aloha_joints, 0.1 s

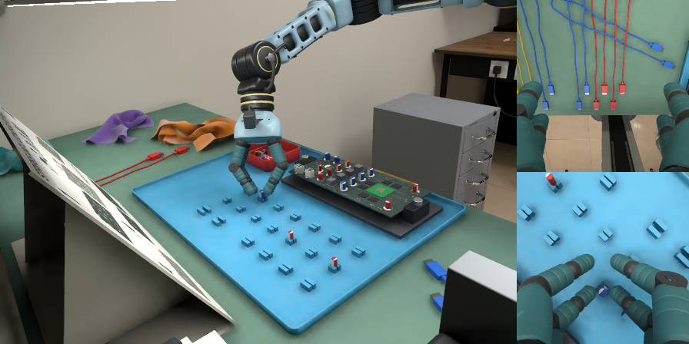R joints 78 73 -93 83 -74 56 -134, 535 -400 40, 29 31 -91, 73 -68 0, 14, tips 19 -15 131, 19 15 131, -19 15 131, -19 -15 131. L joints 96 27 -72 87 -86 111 -29, 489 102 266, 0 0 -100, 0 -100 0, 112, tips 19 66 131, 19 -66 131, -19 -66 131, -19 66 131. Torso joints 655. Base. Camera 890 139 381, -50 -75 -43, -81 58 -9
[1.678, 0.477, -1.265, 1.512, -1.492, 1.930, -0.507, 1.00, 0.019, 0.066, 0.131, 0.019, -0.066, 0.131, -0.019, -0.066, 0.131, -0.019, 0.066, 0.131, 1.362, 1.273, -1.621, 1.443, -1.290, 0.981, -2.342, 0.13, 0.019, -0.015, 0.131, 0.019, 0.015, 0.131, -0.019, 0.015, 0.131, -0.019, -0.015, 0.131, 0.655, 0.000, 0.000, 0.000]

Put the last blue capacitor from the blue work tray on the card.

[1.678, 0.477, -1.265, 1.512, -1.492, 1.930, -0.507, 1.00, 0.019, 0.066, 0.131, 0.019, -0.066, 0.131, -0.019, -0.066, 0.131, -0.019, 0.066, 0.131, 1.352, 1.269, -1.624, 1.436, -1.289, 0.968, -2.348, 0.13, 0.019, -0.015, 0.132, 0.019, 0.015, 0.131, -0.019, 0.015, 0.131, -0.019, -0.015, 0.131, 0.655, 0.000, 0.000, 0.000]
